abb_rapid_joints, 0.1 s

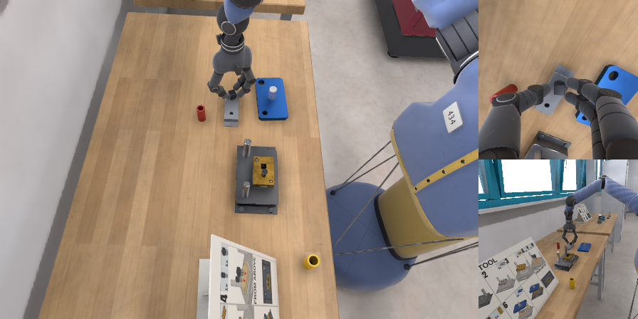R joints 130 47 -131 120 -70 18 -41, 656 -313 55, 0 -1 -100, -95 -30 1, 25, tips 0 -25 176, 15 22 178, -15 23 178. Torso joints 558. Base. Camera 728 305 801, -8 -45 -89, -99 11 4
MoveAbsJ [130.3,46.7,-130.8,120.1,-69.8,17.8,-40.7], vmax, fine, tool0;
g_MoveTo 25.0;
Set_thumb [0.0,-24.6,176.1];
Set_index [15.2,22.5,177.9];
Set_middle [-15.2,23.3,177.8];
Set_torso [558.1];
Set_base [0.0,0.0,0.0];

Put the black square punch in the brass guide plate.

MoveAbsJ [129.9,46.8,-130.8,120.3,-69.5,17.3,-40.5], vmax, fine, tool0;
g_MoveTo 17.4;
Set_thumb [0.0,-20.6,176.1];
Set_index [15.2,17.5,177.9];
Set_middle [-15.2,19.3,177.8];
